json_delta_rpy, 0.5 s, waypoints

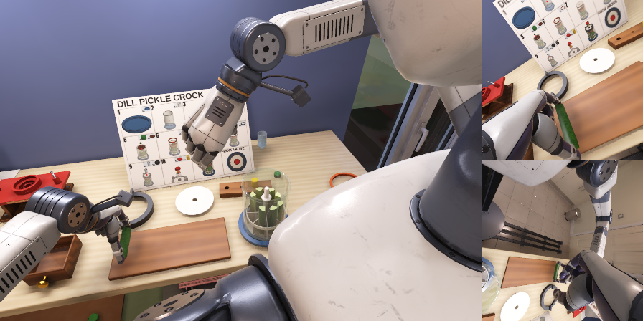R 400 112 305, 46 14 -88, -64 74 -21, 13, tips 15 27 124, 15 66 126, 7 44 74, -10 40 66, -21 39 59. L 464 335 70, -19 -10 -98, -97 16 17, 66, tips 15 8 124, 15 -103 125, 6 -44 66, -10 -40 59, -21 -40 54. Base. Camera 2 203 621, 72 -29 -63, -39 -92 -2

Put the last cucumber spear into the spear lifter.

{"right": {"position": {"x": 0.9, "y": -0.1, "z": -0.4}, "rotation": {"roll": 0.3, "pitch": 0.4, "yaw": 0.1}, "thumb": {"thumb_x": 0.2, "thumb_y": -0.1, "thumb_z": 0.0}, "index": {"index_x": -0.1, "index_y": 0.5, "index_z": -0.8}, "middle": {"middle_x": -0.1, "middle_y": 0.0, "middle_z": 0.0}, "ring": {"ring_x": -0.3, "ring_y": -0.5, "ring_z": -0.5}, "little": {"little_x": 0.2, "little_y": 0.0, "little_z": 0.0}}, "left": {"position": {"x": -17.8, "y": -95.8, "z": 78.2}, "rotation": {"roll": -7.4, "pitch": 38.6, "yaw": 21.5}, "grip": 0.53, "thumb": {"thumb_x": 0.0, "thumb_y": -12.1, "thumb_z": 2.1}, "index": {"index_x": 0.0, "index_y": 13.1, "index_z": 3.0}, "middle": {"middle_x": 0.0, "middle_y": -1.0, "middle_z": -3.7}, "ring": {"ring_x": -0.6, "ring_y": -1.7, "ring_z": -2.5}, "little": {"little_x": -0.1, "little_y": -1.1, "little_z": -2.1}}, "base": {"forward": 0.0, "left": 0.1, "turn_left": 0.0}}
